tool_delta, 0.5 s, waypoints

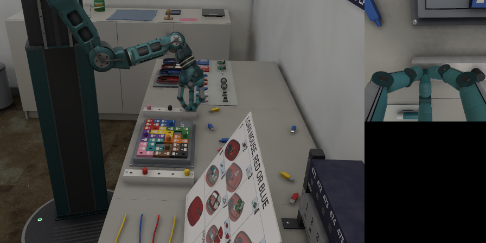R 36 644 1325, 0 100 0, -84 0 55, 10, tips 0 -13 153, 11 7 152, -12 7 153. Base. Camera 687, 0 47 88, 100 0 0

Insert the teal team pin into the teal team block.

R501499473500500500490t500510495i489494494m512493494 B500500500
